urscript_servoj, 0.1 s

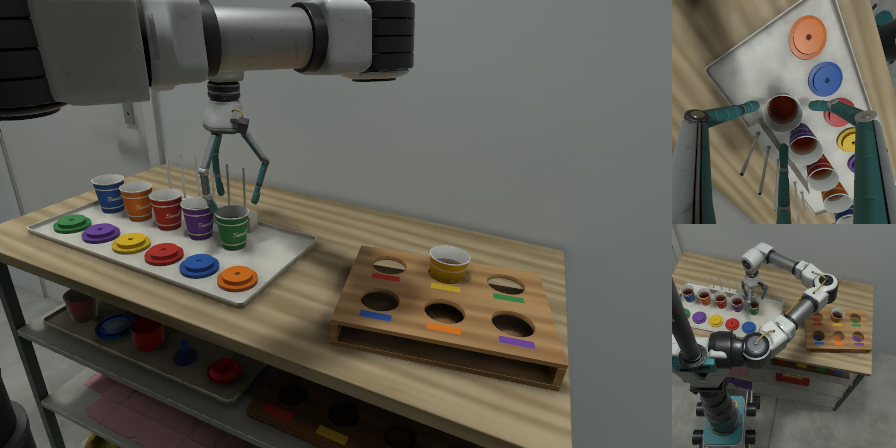R joints 94 49 -99 102 -90 83 125, 492 -170 115, 0 0 -100, -31 95 0, 85, tips 0 -49 200, 43 25 200, -42 24 200. Torso joints 375. Base. Camera -289 -568 478, 88 19 -43, 23 -97 5
servoj([1.6473, 0.8483, -1.7298, 1.7796, -1.5634, 1.4467, 2.1789])
rq_move(131)
set_thumb([0.000, -0.049, 0.200])
set_index([0.043, 0.025, 0.200])
set_middle([-0.042, 0.024, 0.200])
set_torso([0.375])
set_base([0.000, 0.000, 0.0000])

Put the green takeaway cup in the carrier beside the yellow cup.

servoj([1.6479, 0.8484, -1.7308, 1.7840, -1.5703, 1.4450, 2.1839])
rq_move(130)
set_middle([-0.043, 0.025, 0.200])
set_base([0.000, 0.000, 0.0001])
